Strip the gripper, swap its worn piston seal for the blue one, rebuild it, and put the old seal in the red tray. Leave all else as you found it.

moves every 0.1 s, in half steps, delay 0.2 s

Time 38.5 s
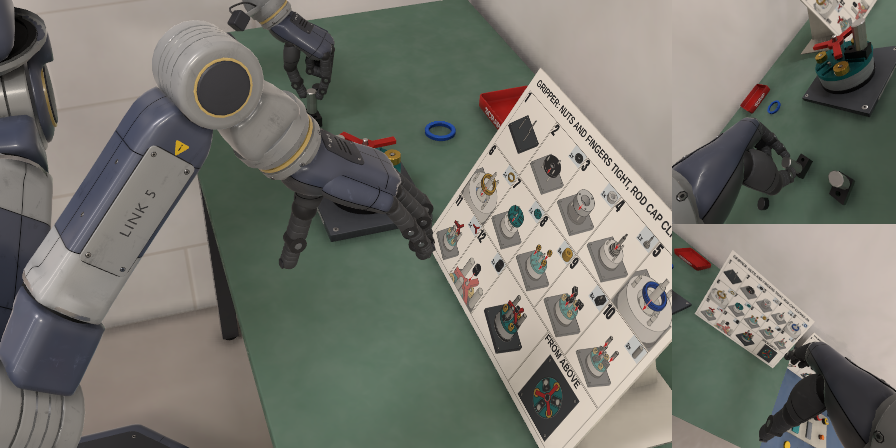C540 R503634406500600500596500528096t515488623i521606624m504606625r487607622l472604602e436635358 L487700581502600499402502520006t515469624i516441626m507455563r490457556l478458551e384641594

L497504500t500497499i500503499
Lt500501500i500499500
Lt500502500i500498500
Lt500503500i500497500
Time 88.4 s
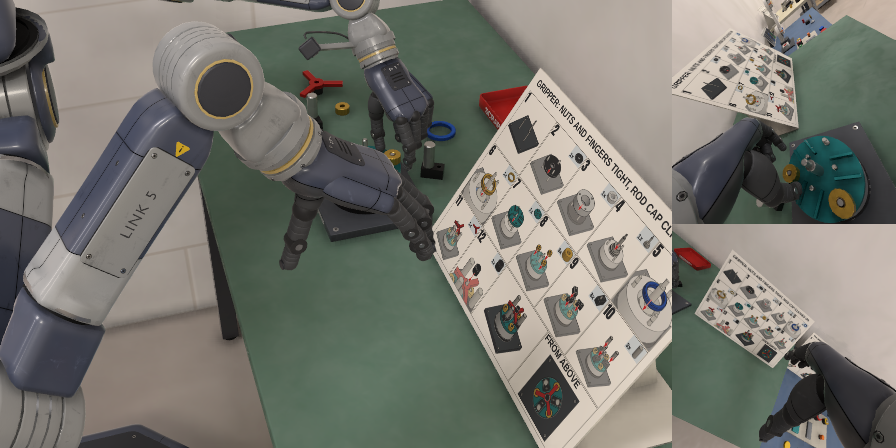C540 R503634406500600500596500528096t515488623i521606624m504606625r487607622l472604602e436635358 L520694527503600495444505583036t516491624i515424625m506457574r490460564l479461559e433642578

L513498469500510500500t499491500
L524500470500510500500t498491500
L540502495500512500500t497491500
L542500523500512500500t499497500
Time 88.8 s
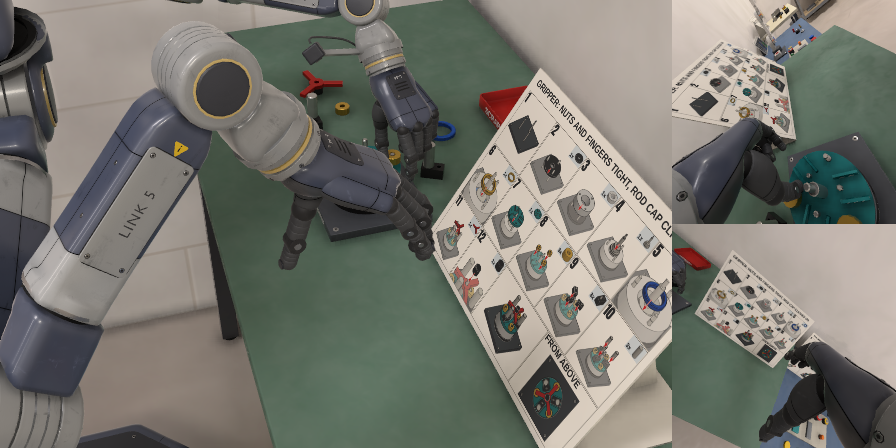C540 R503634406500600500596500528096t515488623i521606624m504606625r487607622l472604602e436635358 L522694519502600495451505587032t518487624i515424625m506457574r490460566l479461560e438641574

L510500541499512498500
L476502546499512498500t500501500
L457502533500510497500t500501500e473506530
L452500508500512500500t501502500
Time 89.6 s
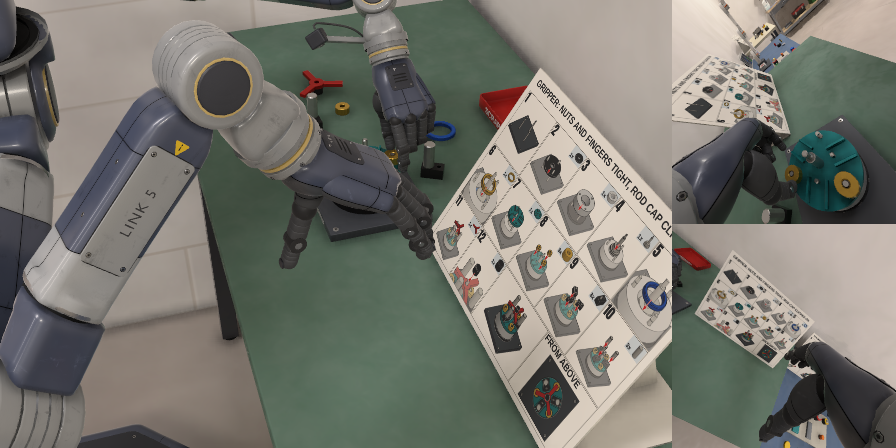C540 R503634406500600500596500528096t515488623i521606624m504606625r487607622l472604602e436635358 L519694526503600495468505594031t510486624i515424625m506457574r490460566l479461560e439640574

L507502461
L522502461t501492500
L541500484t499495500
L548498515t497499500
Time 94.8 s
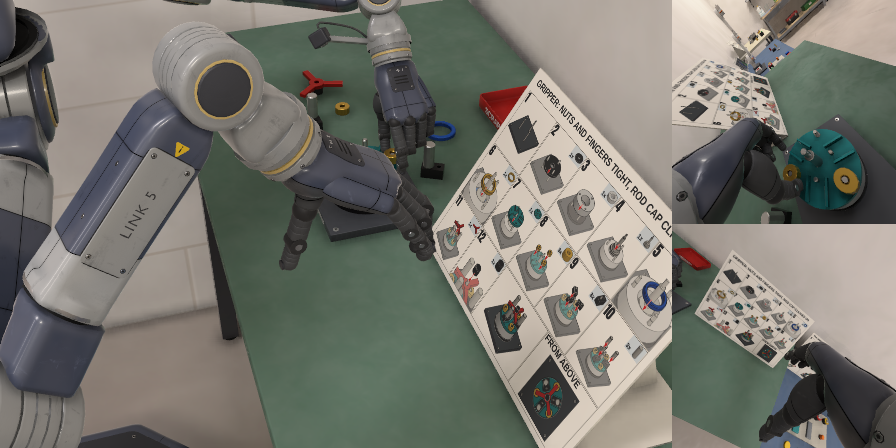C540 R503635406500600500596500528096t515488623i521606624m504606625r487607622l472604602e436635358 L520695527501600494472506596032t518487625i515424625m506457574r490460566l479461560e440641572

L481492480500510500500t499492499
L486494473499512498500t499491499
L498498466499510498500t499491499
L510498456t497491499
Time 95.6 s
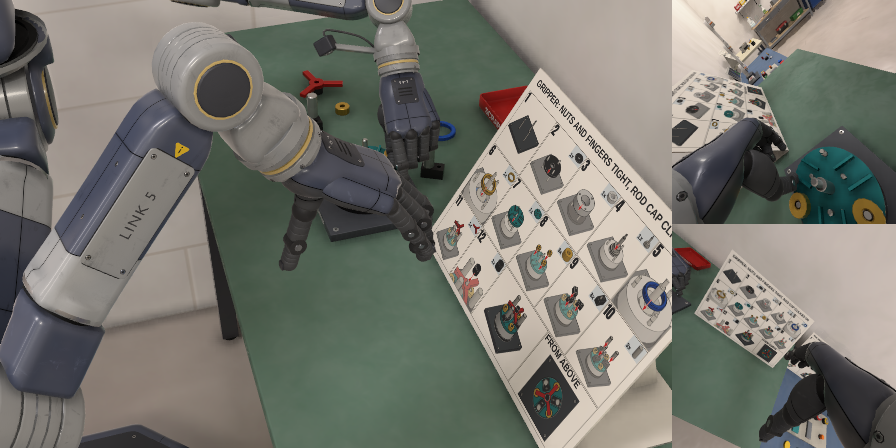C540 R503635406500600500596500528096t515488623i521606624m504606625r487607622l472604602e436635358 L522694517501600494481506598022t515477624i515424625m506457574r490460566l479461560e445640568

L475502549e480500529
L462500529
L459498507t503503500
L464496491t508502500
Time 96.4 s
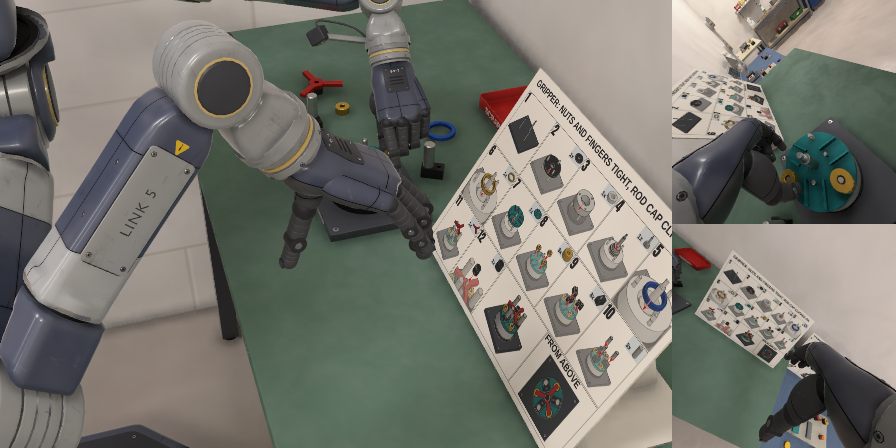C540 R503634407500600500596500528096t515488623i521606624m504606625r487607622l472604602e436635358 L518694525502600494480506598035t516490625i515424625m506457574r490460566l479461560e441640572

L529500469t499493499
L547500497t497499500
L540500527500500500500t496502500
L505502547
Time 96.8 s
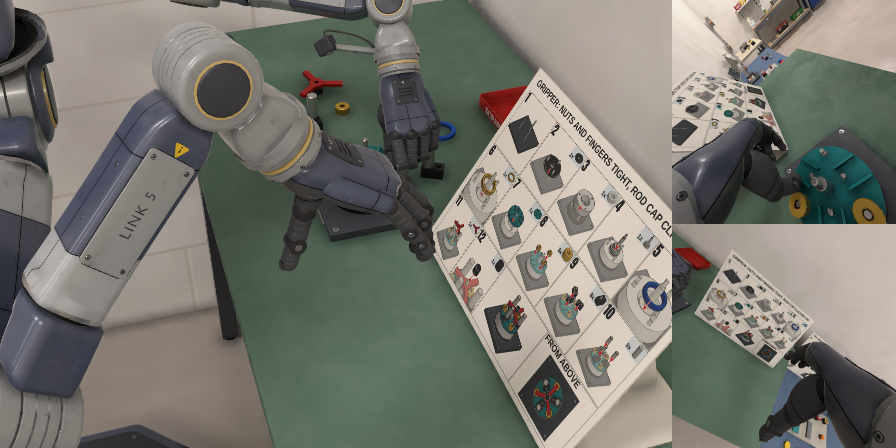C540 R503635406500600500596500528096t515488623i521606624m504606625r487607622l472604602e436635358 L522694517501600494481506598025t519480624i515424625m506457574r490460566l479461560e445640568

L474502547e479504531
L460500530e468508539
L458498509t503503501
L464496491t507502501
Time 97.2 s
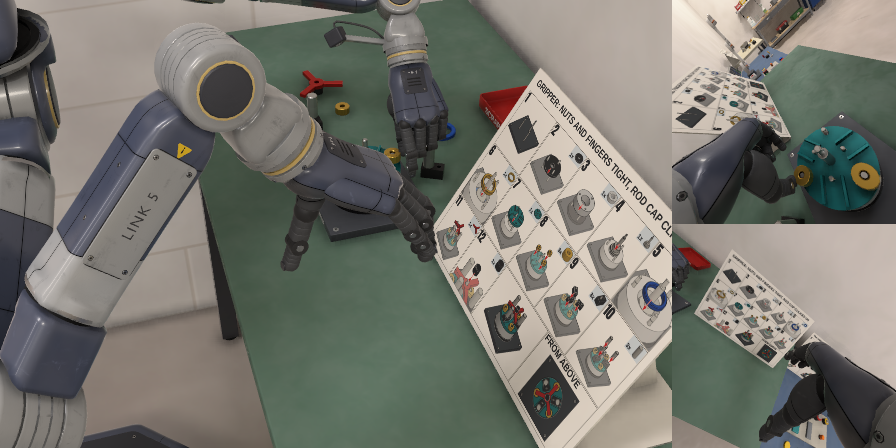C540 R503635406500600500596500528096t515488623i521606624m504606625r487607622l472604602e436635358 L523695526502600494481506598025t510480623i515424625m506457574r490460566l479461560e446638567

L474494478t509498501
L485496469t508495501
L498498463t505492500
L510500456t501491500
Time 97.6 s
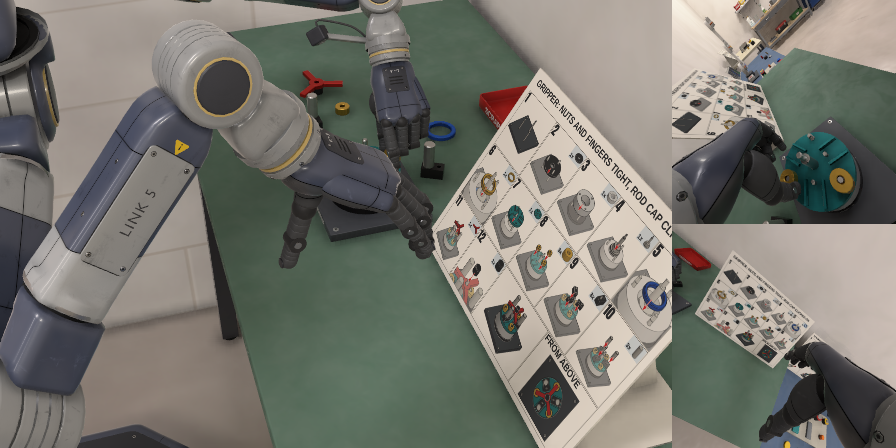C540 R503634407500600500596500528096t515488623i521606624m504606625r487607622l472604602e436635358 L517694525501600495480506598034t515489625i515424625m506457574r490460566l479461560e441640572

L529500469t498493499
L547500497t497498500
L540500527t497501500
L507502546t497503500
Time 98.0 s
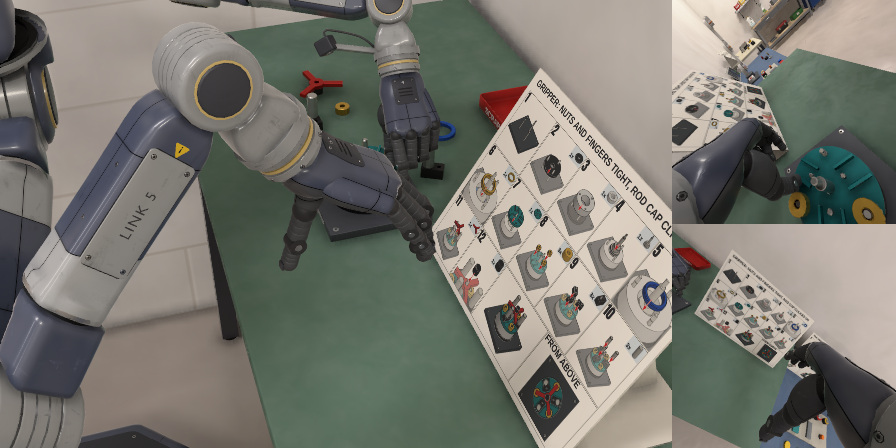C540 R503635406500600500596500528096t515488623i521606624m504606625r487607622l472604602e436635358 L522694518501600494480506598025t518480624i515424625m506457574r490460566l479461560e445640568

L476502546e479502531
L460500530
L456498510t503504500
L461496491t507501500
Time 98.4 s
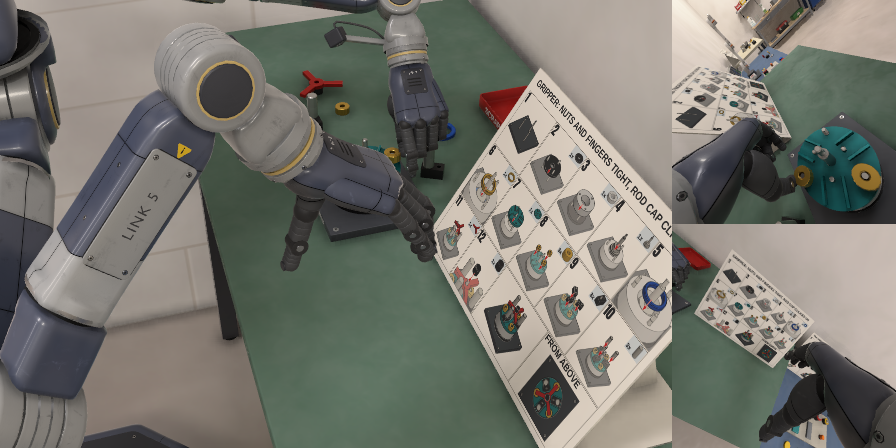C540 R503635406500600500596500528096t515488623i521606624m504606625r487607622l472604602e436635358 L523695526502600494481506598025t510480624i515424625m506457574r490460566l479461560e446638567

L477494478t506497500
L490496472t503496500
L491500474t501495500
L480500485t499496500
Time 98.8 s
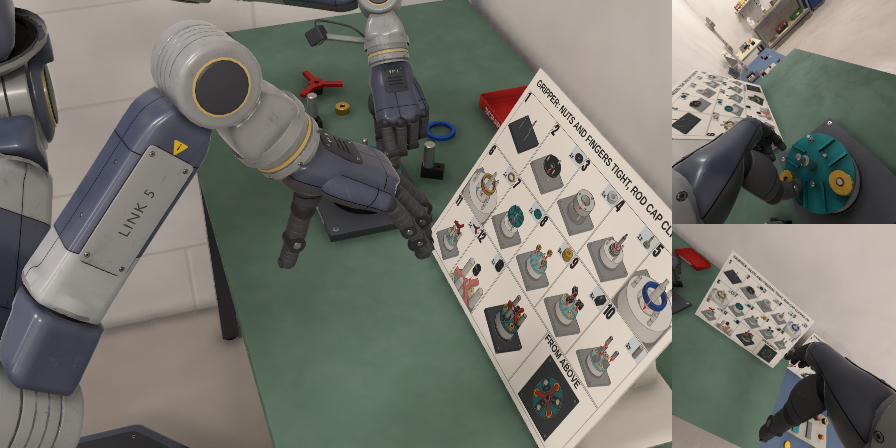C540 R503634406500600500596500528096t515488623i521606624m504606625r487607622l472604602e436635358 L517694524501600494480506598031t518486624i515424625m506457574r490460566l479461560e441640572

L476498509t498498500
L485498538t498500500
L504500549503500500500t498499500i500501500
L526504541510500502500t499495499i501506499m500500499r500500499l500500499e530472489
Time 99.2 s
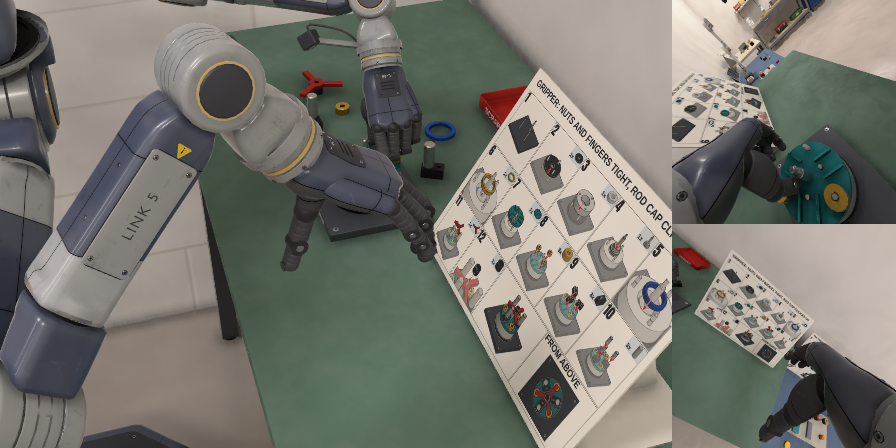C540 R503635406500600500596500528096t515488623i521606624m504606625r487607622l472604602e436635358 L515694522501600495480506598027t517482624i515424625m506457574r490460566l479461560e439642573

L530504524510500502500t499497500i500503500m501500500r500500501l501500500
L516502507506500501500t499497500i500503500r499500500
Lt500494499i500506499m500500498r500500499l500500499
Lt501489498i501511498m500500497r500500497l500500497
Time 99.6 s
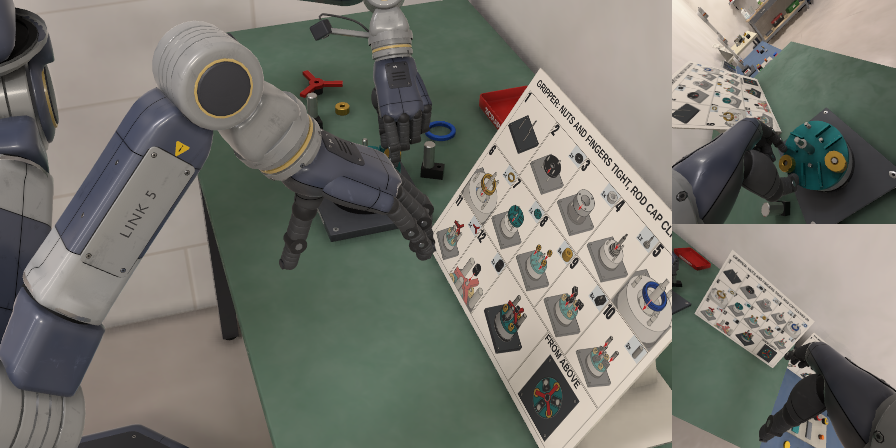C540 R503634406500600500596500528096t515488623i521606624m504606625r487607622l472604602e436635358 L518695531500600499480501598022t516479624i516427625m506457574r490460565l479461559e442638572

Lt500497500i500503500m500500501r500500501l500500501
Lt499499501i499500501l500500501
Lt499503501i499497501m500500502r500500502
Lt500496499i500504499m500499499r500500499l500500499
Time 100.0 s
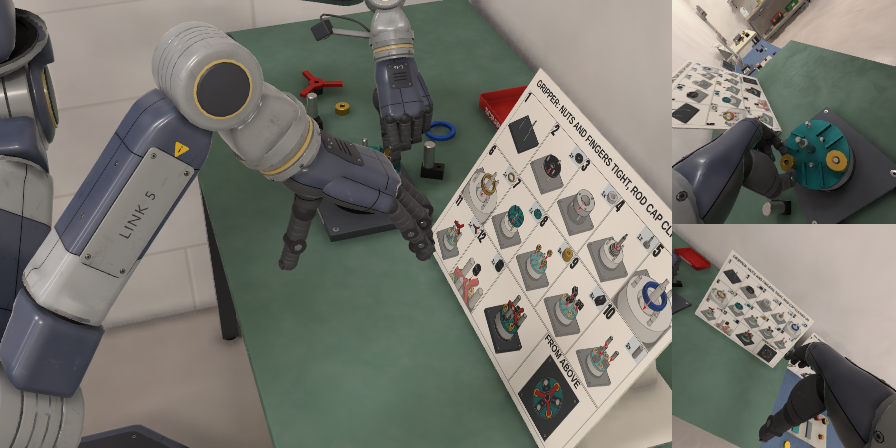C540 R503634406500600500596500528096t515488623i521606624m504606625r487607622l472604602e436635358 L519695531500600500480500598012t516472623i516434624m506457572r490460564l479461558e442638572

Lt501490498i501510498m500500497r500500497l501500497
Lt500496500i500503500m500500501r500499500l501500500
Lt500502501i500497501r500500501l500500501
Lt500497500i500502500m500500501r500500501l500500501
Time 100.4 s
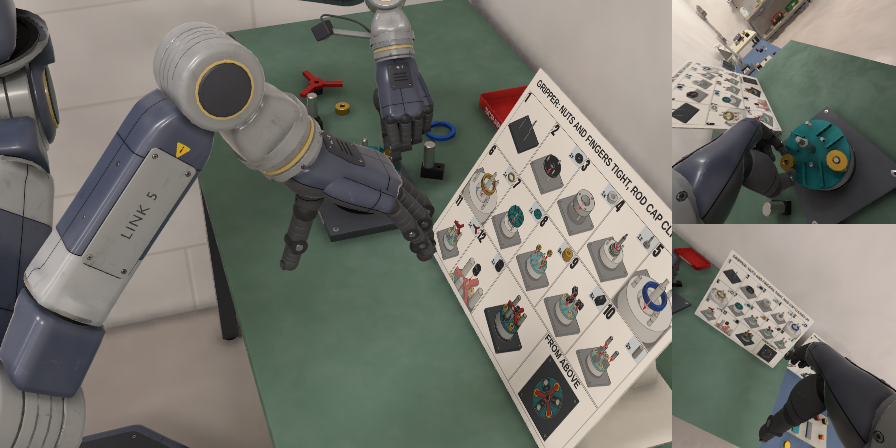C540 R503635406500600500596500528096t515488623i521606624m504606625r487607622l472604602e436635358 L519695531500600500480500598011t515471623i515435624m507456573r490460565l479461558e442638572

Lt501492498i501507498m500500497r500500497l500500498
Lt501490497i501509497
Lt500489497i501510497m500500497l501499497
Lm500500497r500500497l501499497
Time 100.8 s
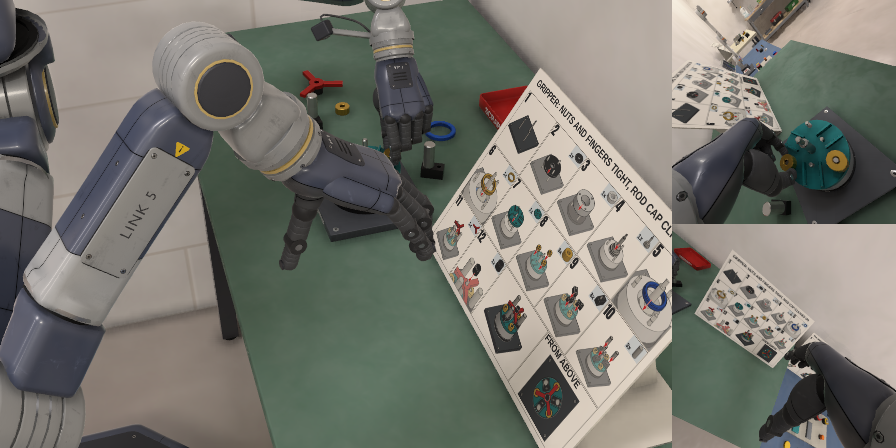C540 R503635406500600500596500528096t515488623i521606624m504606625r487607622l472604602e436635358 L519695531500600500480500598011t515471624i515434625m507457573r490460565l479461559e442638572

Li501509498m500500497
Lm500500497r500500497l500500498
Lt501490498m500500497r500499497l500500498
L498494501
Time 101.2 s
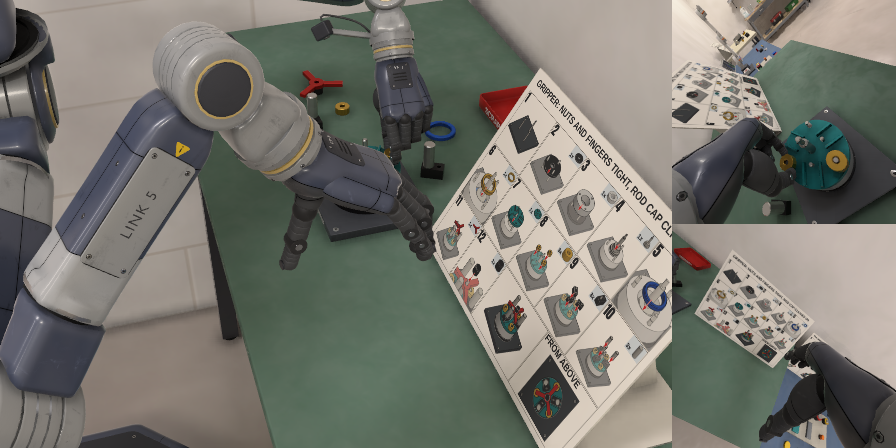C540 R503635406500600500596500528096t515488623i521606624m504606625r487607622l472604602e436635358 L519695531500600500480500598009t515470624i515435625m507457569r490460561l479460555e442638572

L497486500m500500497r500499498l500499498
L497480500
L497480503t501490497m500499498r500499498
L496480511500494500500
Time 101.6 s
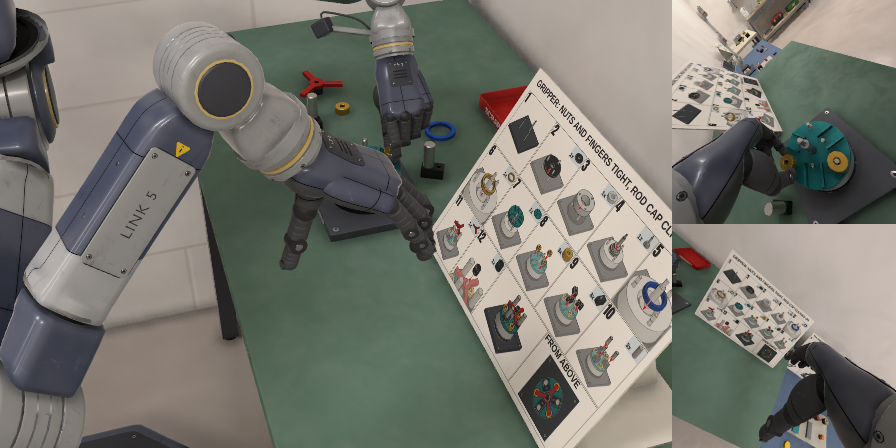C540 R503635406500600500596500528096t515488623i521606624m504606625r487607622l472604602e436635358 L519694531500600500480500598009t515470624i515435625m507457565r490459558l479460552e442637572

L493482526500484500500m500499498l500499499
L490490542500474500500r499499499
L488504551500468500500
L489512556500466500500e457510530
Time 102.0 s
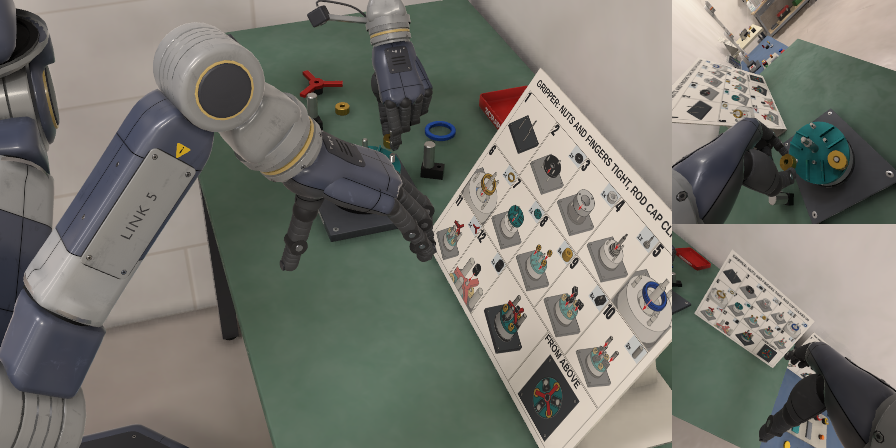C540 R503635406500600500596500528096t515488623i521606624m504606625r487607622l472604602e436635358 L519690533500600500475500597010t515470624i515435625m507456564r490458556l478459552e440637575

L487516557500464500500e456510528
L489516556500464500500e455514524
L489518556499464498500e457516520
L489522556500464500500e459514516
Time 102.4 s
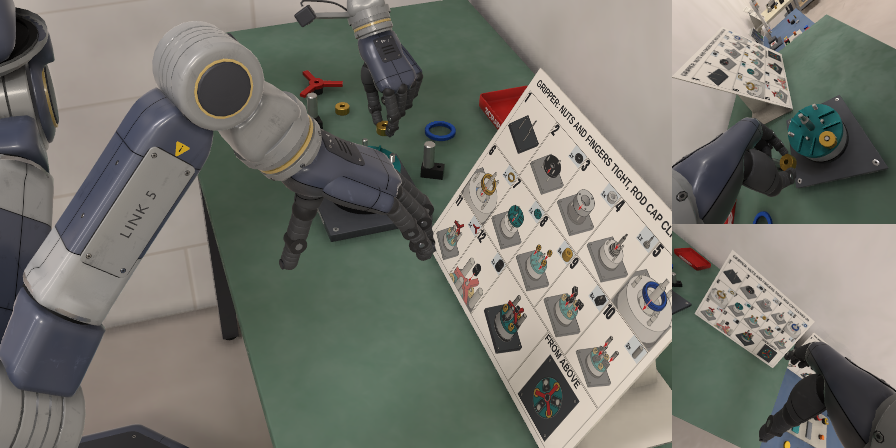C540 R503634406500600500596500528096t515488623i521606624m504606625r487607622l472604602e436635358 L516693547500600500448500585010t515470624i515435625m507456562r490457556l478458551e431639582

L487522557500464500500e460512515
L487522557500464500500
L487520557500464500500
L488520554502464499500
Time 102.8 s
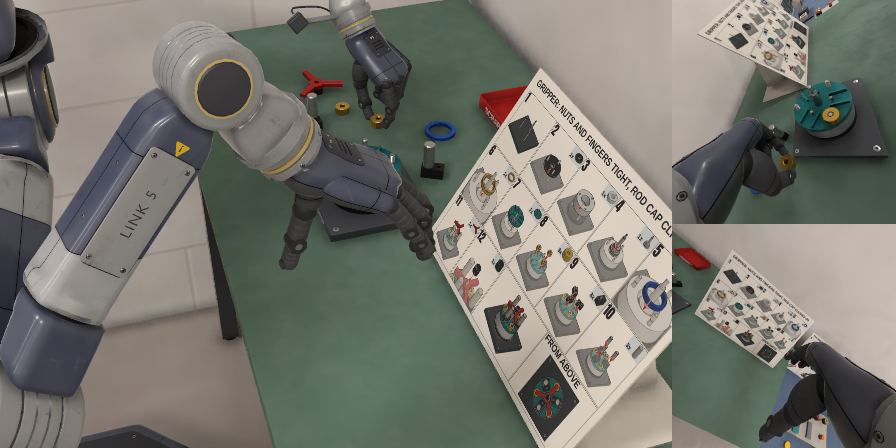C540 R503635406500600500596500528096t515488623i521606624m504606625r487607622l472604602e436635358 L514698559500600500426500568010t515470624i515435625m507456562r490457556l478458551e421642586

L489522556502464499500
L489522556500464500500
L489522556500464500500e475504505
L491524549500468500500
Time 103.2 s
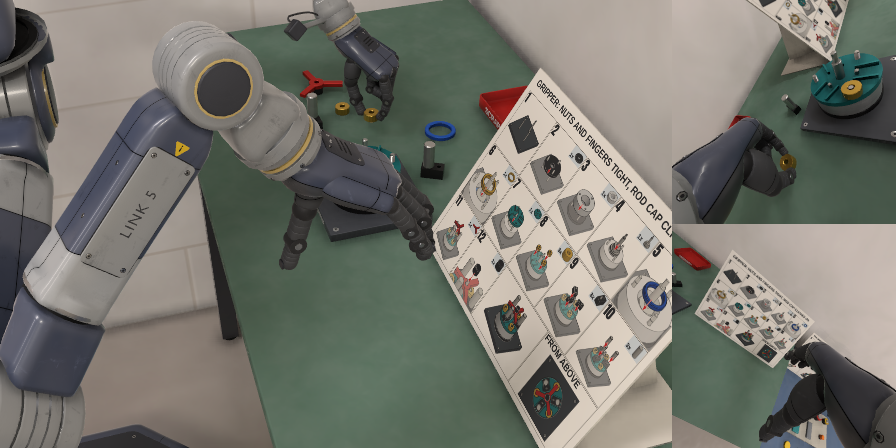C540 R503634406500600500596500528096t515488623i521606624m504606625r487607622l472604602e436635358 L512703571500600500411500545010t515470624i515435625m507456562r490457556l478458551e413645587

L492526538502476499500
L494526521502486499500
L496522508500494500500
L498516501
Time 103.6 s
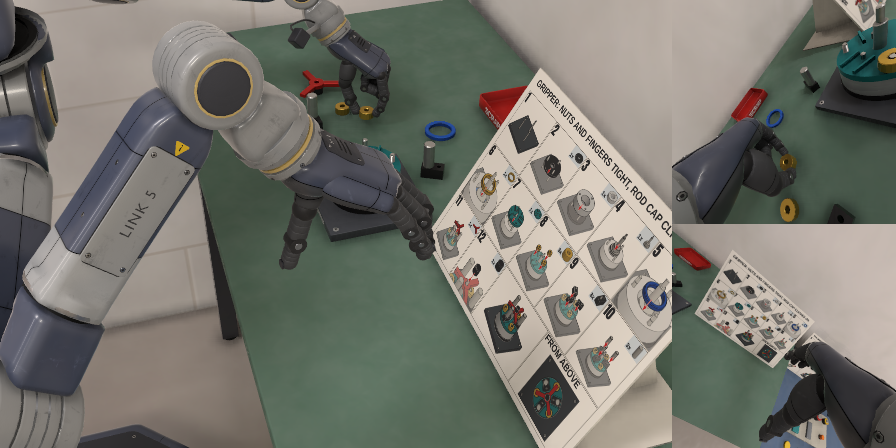C540 R503634406500600500596500528096t515488623i521606624m504606625r487607622l472604602e436635358 L510708580500600500403500526010t515470624i515435625m507456562r490457556l478458551e408647588

L499510498
L497506500t500495499i501505499
L497502500t500501500i500501500
Lt500502500i500499500
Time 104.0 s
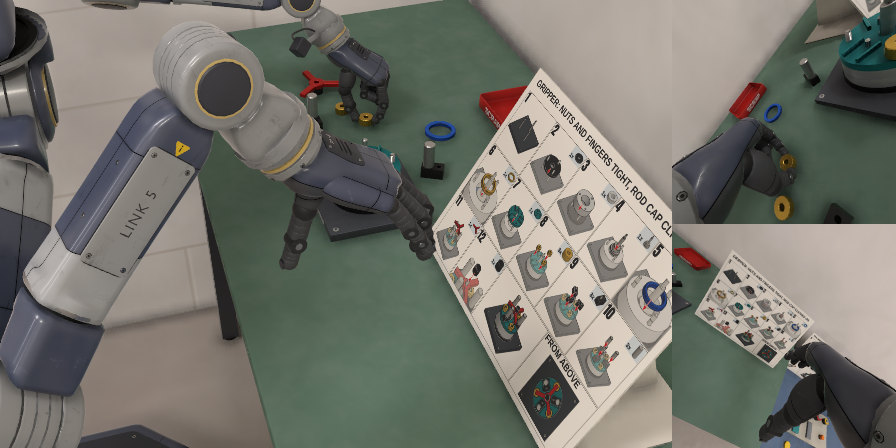C540 R503634406500600500596500528096t515488623i521606624m504606625r487607622l472604602e436635358 L510712581500600500403500524010t515470624i515435625m507456562r490457556l478458551e408649586

Lt500503500i500497500
Lt500503500i500496500
Lt500503500i500496500
Lt500504500i500498500m500501504r500500503l501502502
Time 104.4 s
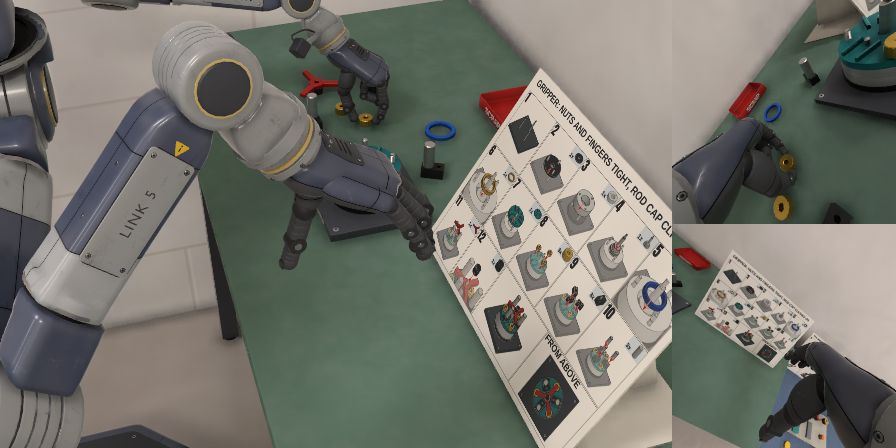C540 R503634406500600500596500528096t515488623i521606624m504606625r487607622l472604602e436635358 L510712581500600500403500524014t515473624i515433625m507456562r490457556l478458551e408649586

Lt500504500i500499500m500502507r500501504l501502503
Li500499500m500502508r500502507l501502506
Lm499500506
Lm499499505r500500504
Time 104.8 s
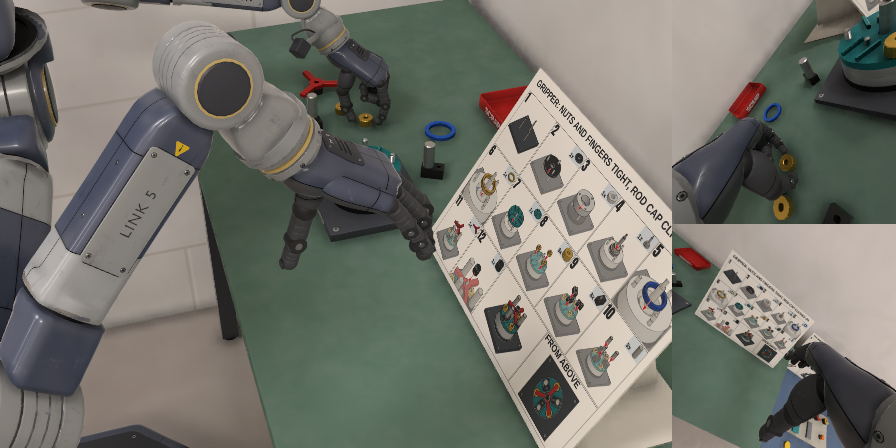C540 R503634406500600500596500528096t515488623i521606624m504606625r487607622l472604602e436635358 L510712581500600500403500524018t515477624i515430625m507457567r490458559l479460553e408649586

Lr500500502l500500502
Lr500500502l500500502
hold
Lm500500501r500500502
L497488500
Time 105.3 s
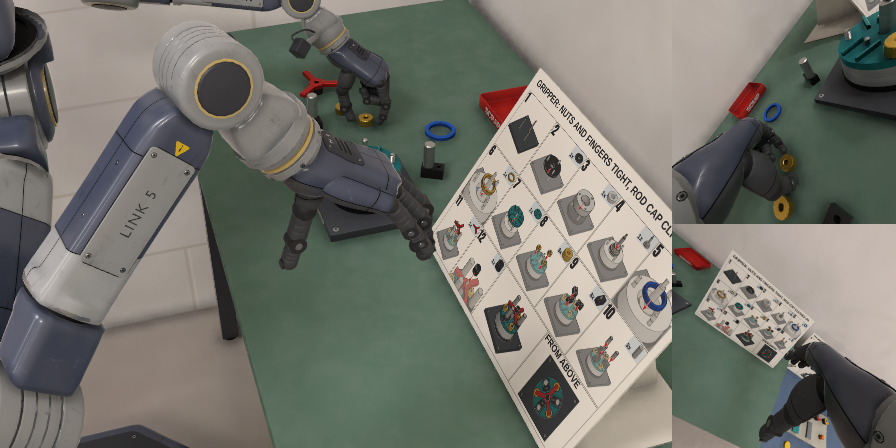C540 R503634406500600500596500528096t515488623i521606624m504606625r487607622l472604602e436635358 L510712581500600500403500524020t515478624i515428625m506457573r490459565l479461559e408649586

L497470500
L495458491500494500500
L494458474500486500500e491484515
L489464455500478500500
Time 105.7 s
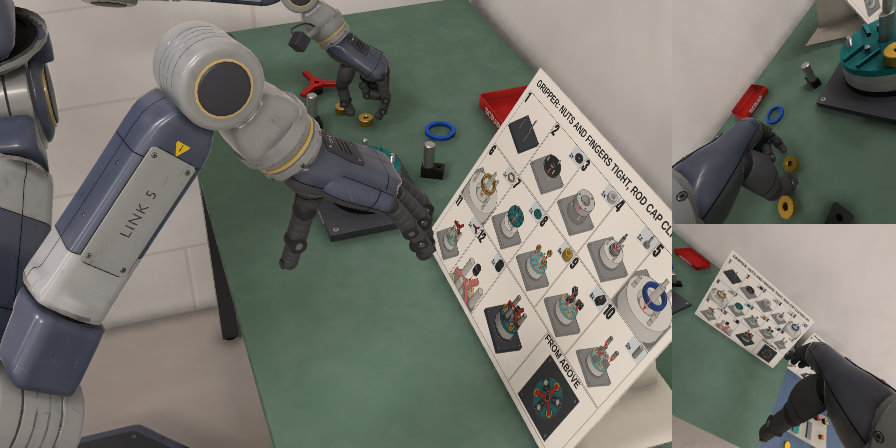C540 R503634406500600500596500528096t515488623i521606624m504606625r487607622l472604602e436635358 L510708581500600500403500523020t515478624i515428625m506457574r490459566l479461559e408648587

L486470439500472500500
L484474433498468501500
L485474432498468501500
L485474432500468500500
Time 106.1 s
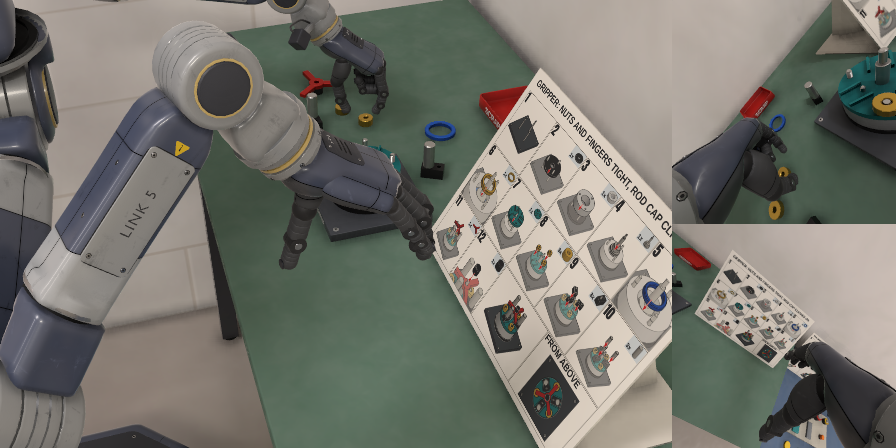C540 R503634406500600500596500528096t515488623i521606624m504606625r487607622l472604602e436635358 L508702572500600500400500508020t515478624i515428625m506457574r490459566l479461559e405647589

L484474433500466500500
L485474435500466500500e529516479
L487474433500466500500e538512477
L484478433500468500500e544514472
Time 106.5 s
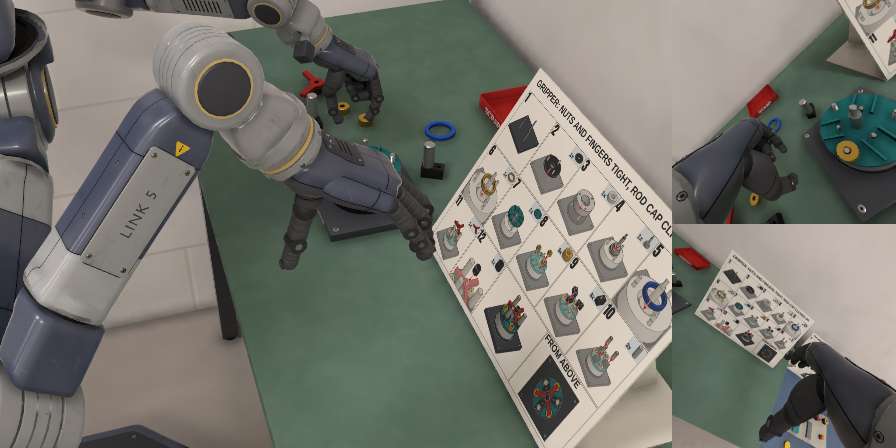C540 R503634406500600500596500528096t515488623i521606624m504606625r487607622l472604602e436635358 L505696557500600500401500484020t515478624i515428625m506457574r490459566l479461559e407652585

L484484433498468501500e547514466
L486488442498470501500e547512466
L489496455500476500500e540508470
L490500469501484502500
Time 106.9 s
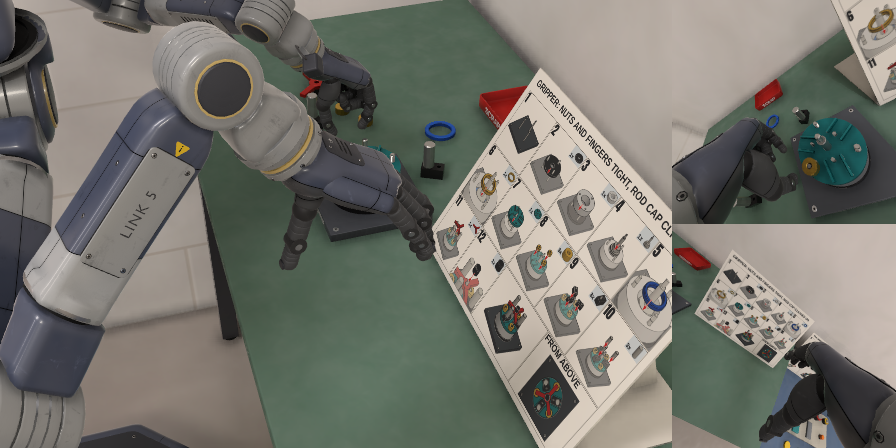C540 R503634406500600500596500528096t515488623i521606624m504606625r487607622l472604602e436635358 L502691541500600500410500457020t515478624i515428625m506457574r490459566l479461559e415655579

L496500485
L497500497500498500500
L497500500
hold
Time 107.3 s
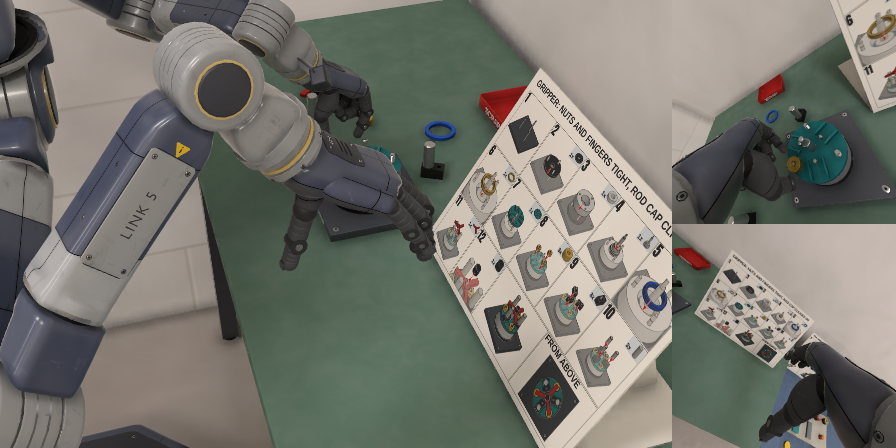C540 R503635406500600500596500528096t515488623i521606624m504606625r487607622l472604602e436635358 L501691535500600500415500448020t515478624i515428625m506457574r490459566l479461559e421656575

hold
L498510501
L500522503
L500524503
L498516501
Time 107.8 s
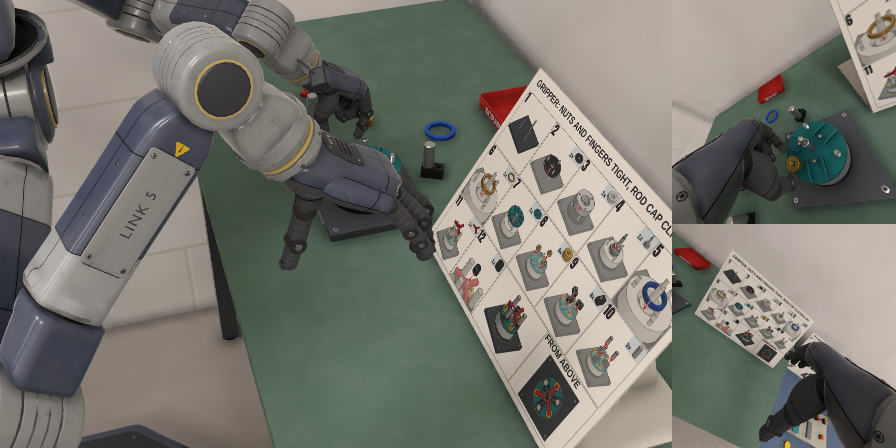C540 R503635406500600500596500528096t515488623i521606624m504606625r487607622l472604602e436635358 L501692535500600500415500448020t515478624i515428625m506457574r490459566l479461559e421657574

L497508500
hold
hold
Lt500497500i500503500
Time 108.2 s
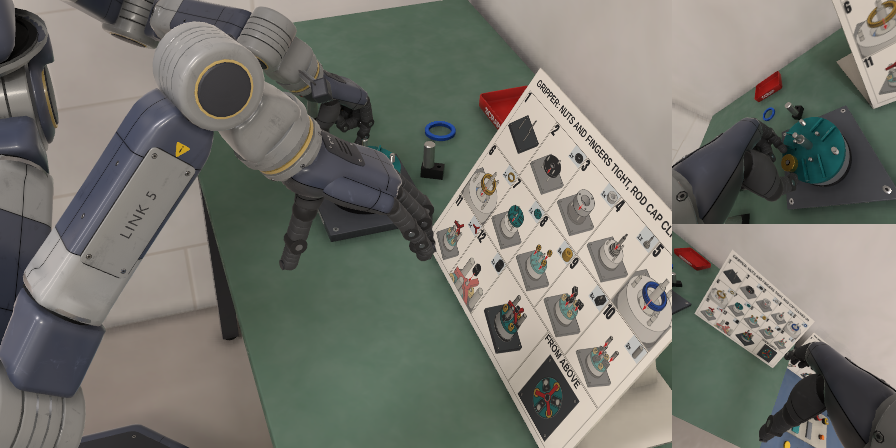C540 R503635406500600500596500528096t515488623i521606624m504606625r487607622l472604602e436635358 L501696535500600500415500448020t515478624i515429625m506457574r490459566l479461559e420658573

Lt500496500
Li500504500
Lt500496500i500504500
L497498503
Lt500497500i500504500
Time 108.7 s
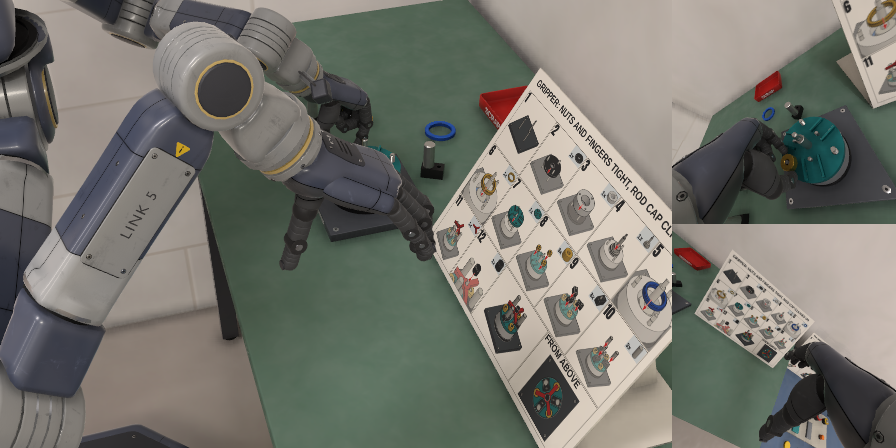C540 R503635406500600500596500528096t515488623i521606624m504606625r487607622l472604602e436635358 L501696535500600500415500448016t515475624i515431625m506457574r490459566l479461559e420658573

Lt500497500i500504500
Lt500499500i500502500
Lt501492498i501508498m500500498r500500498l500500499
Lt501485495i502515495m500500497r500500497l501500497
Lt502483494i503517494m500500497
Lt502482494i503518494m500500497r500500497
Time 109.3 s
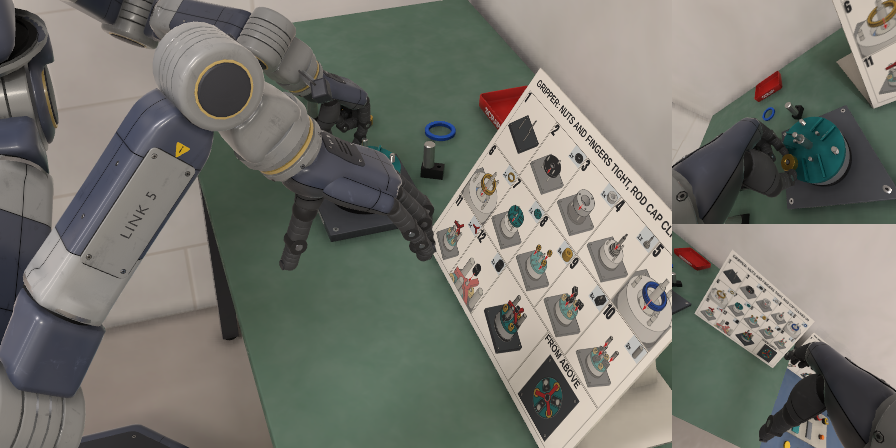C540 R503635406500600500596500528096t515488623i521606624m504606625r487607622l472604602e436635358 L501696535500600500415500448012t515472624i515434625m506457574r490459566l478461559e420658574

Lt502483495m500500497r500500497l501500498
Li501517495m500500497l500500498
Lm500500497r500500497l500500498
Lm500500497l500500498
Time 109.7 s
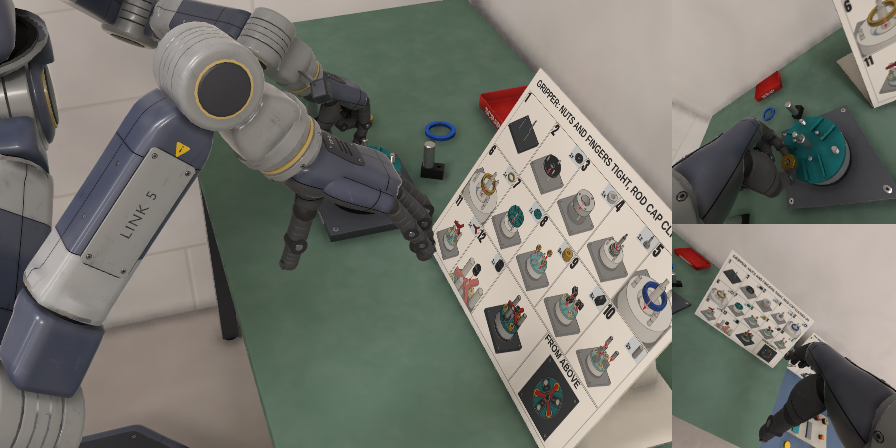C540 R503635406500600500596500528096t515488623i521606624m504606625r487607622l472604602e436635358 L501696536500600500415500448009t515470624i517436625m506457570r490459563l479461556e420658574

L497498500500492500500
L498498501500472500500m500500497r500499497l500499498
L498500501500456500500
L498500501500448500500e537502467
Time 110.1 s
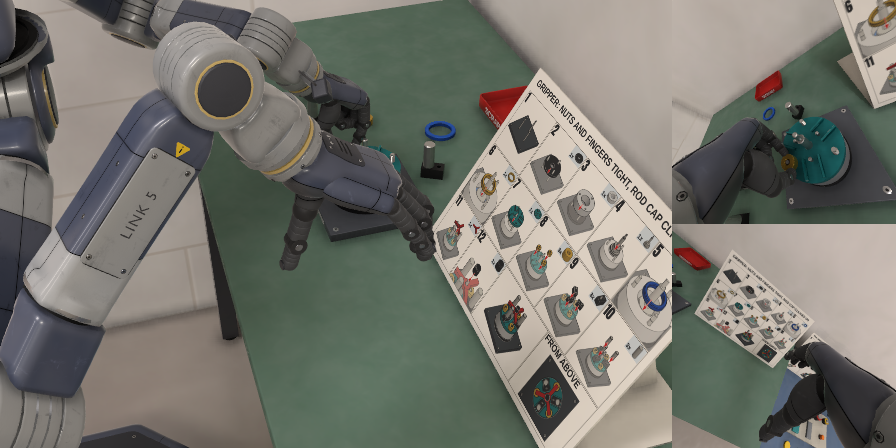C540 R503635406500600500596500528096t515488623i521606624m504606625r487607622l472604602e436635358 L501696535500600500416500446009t515470624i515435625m506457566r490460559l479461553e420658573

L498498501500448500500m500499498r500499499l500499499
L498498501500448500500
L496500501500456500500
L496500501500476500500m500499500r500499499l500499499
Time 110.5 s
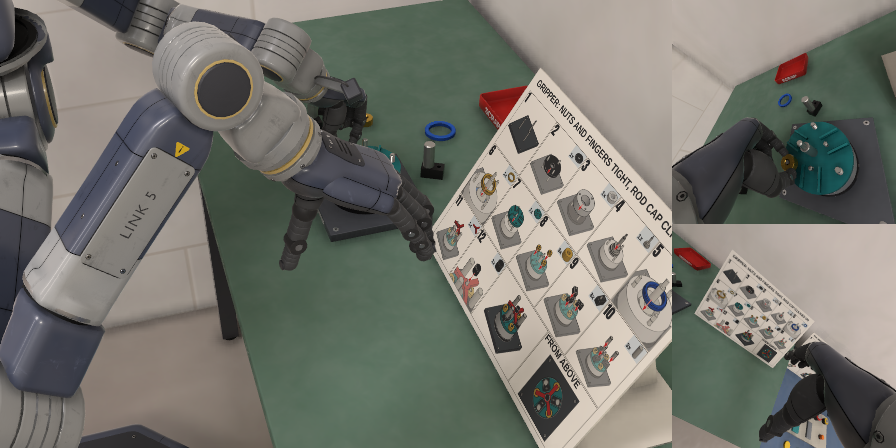C540 R503635406500600500596500528096t515488623i521606624m504606625r487607622l472604602e436635358 L501696535500600500440500420010t515471624i515436625m506457564r490459557l478459552e427660566

hold
hold
Lt501489497i502510497
Lt500498500i500502500
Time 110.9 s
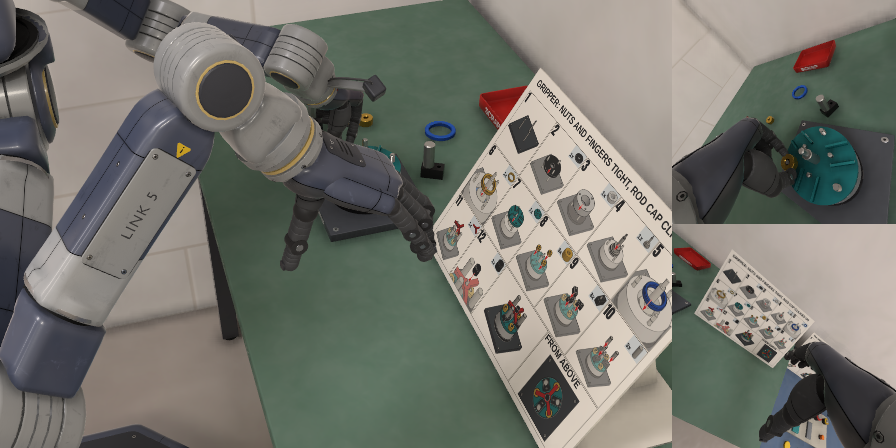C540 R503635406500600500596500528096t515488623i521606624m504606625r487607622l472604602e436635358 L501696535500600500458500409010t515470624i515436625m506455563r490457556l478458551e431660561

Lt500501500i500499500
Lt500503500i500498500
L498500501t500504500i500497500
Lt500504500i500497500
Li500497500
hold
Lt500502500
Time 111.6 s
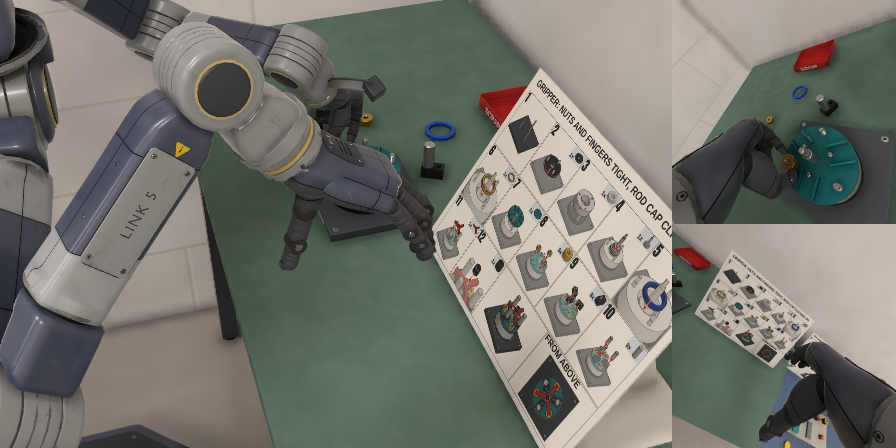C540 R503635406500600500596500528096t515488623i521606624m504606625r487607622l472604602e436635358 L501696535500600500458500409017t515474624i515431626m506455563r490457556l478458550e431660561

Lt500502500
L499496506502500499500t500509500i500494500m500501504r500502503l500500502
L504492515507500496500t500511501m500502507r500502506l501502505
L511490520509502495500t500508501m500502508r500500505l501502506
L521494516506506498500t500502500m500500506r500501503l500501503
L526498515502510499500m500499504r500500502l500500502e512484511
